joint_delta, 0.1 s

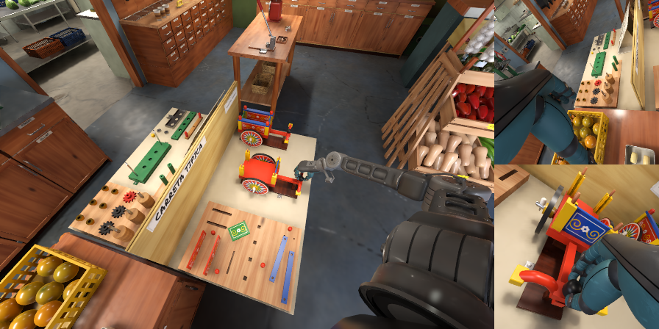R joints -40 61 12 81 104 -30 -57, 334 -607 995, -1 -3 -100, 97 25 -1, 15, tips 15 31 125, 23 63 125, 6 61 125, -10 43 56. L joints 37 78 6 113 98 -97 2, 420 401 1542, 0 0 -100, -88 47 0, 96, tips 15 12 123, 21 -106 124, 4 -106 125, -13 -107 122. Torso joints 731. Base. Head -48 55. Camera 209 -54 1806, 39 -43 -81, -74 -67 0

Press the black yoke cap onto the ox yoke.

R502498498498499500498485t501521493i498488496m500490495r500500500 L499500501500500500500500 B500500500
